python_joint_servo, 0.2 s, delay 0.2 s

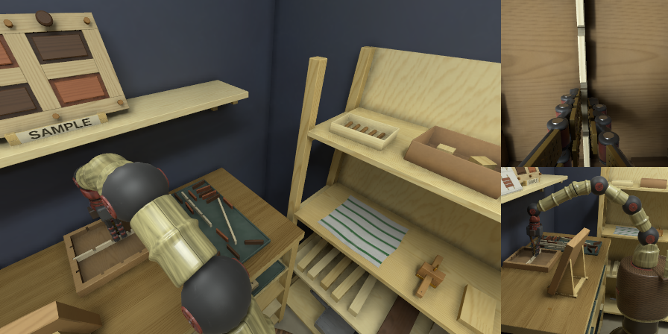R joints 12 33 19 67 1 61 -81, 727 -140 47, 0 1 -100, 94 -35 0, 7. Torso joints 123. Base. Camera 21 113 771, 38 -71 -59, -88 -48 0
arm.servo_j([0.203, 0.575, 0.324, 1.167, 0.009, 1.073, -1.416])
arm.gripper.move(0.007)
torso.move(0.123)
base.move(0.000, 0.000, 0.000)

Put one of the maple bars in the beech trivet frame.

arm.servo_j([0.203, 0.575, 0.325, 1.169, 0.009, 1.071, -1.417])
arm.gripper.move(0.020)
